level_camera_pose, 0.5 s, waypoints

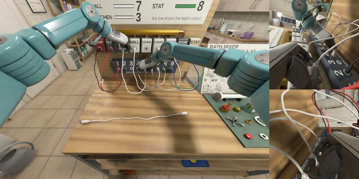R 67 303 537, 6 78 62, -100 7 0, 2, tips 17 34 107, 18 58 108, 6 45 62. L -65 181 542, 6 84 54, -100 8 -1, 1, tips 19 -36 105, 18 -57 108, 6 -45 63. Base. Head 0 41. Camera 412, 0 66 75, 100 0 0
R517576384506578562400507500002t500500500i500500500m500500500 L484545385506584554400508499001t500500500i500500500m500500500 B500500500 E500500

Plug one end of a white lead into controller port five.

R517576385506578562400507500001t501522486i505480486 L483544386506581558400508499000t502481489i505519487
